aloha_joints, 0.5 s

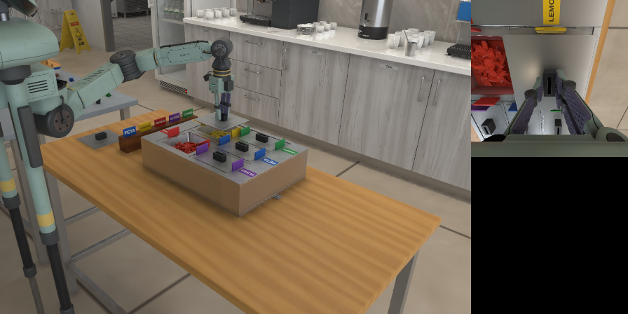R joints -19 104 82 74 -102 -102 31, 783 -201 184, 0 0 -100, 100 1 0, 20. Torso joints 603. Base. Camera -286 -1261 750, 66 61 -44, 68 -73 2
[-0.325, 1.813, 1.429, 1.297, -1.772, -1.772, 0.547, 0.16, 0.603, 0.000, 0.000, 0.000]

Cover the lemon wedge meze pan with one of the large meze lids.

[-0.351, 1.768, 1.442, 1.347, -1.733, -1.734, 0.534, 0.00, 0.603, 0.000, 0.000, 0.000]
